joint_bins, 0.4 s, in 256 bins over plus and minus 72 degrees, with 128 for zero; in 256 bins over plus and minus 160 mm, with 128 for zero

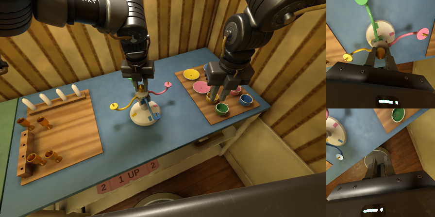R joints 129 35 -118 132 -66 20 12, 410 -236 1011, 0 0 -100, -14 -99 0, 22. L joints 114 -7 -127 79 -54 31 -14, 561 6 936, 0 0 -100, -21 -98 0, 25. Torso joints 691. Base. Camera 122 -12 1379, 59 -9 -80, -16 -99 0

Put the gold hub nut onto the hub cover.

128 128 128 128 128 128 128 51 128 128 128 127 127 128 42 0 128 128 128 128
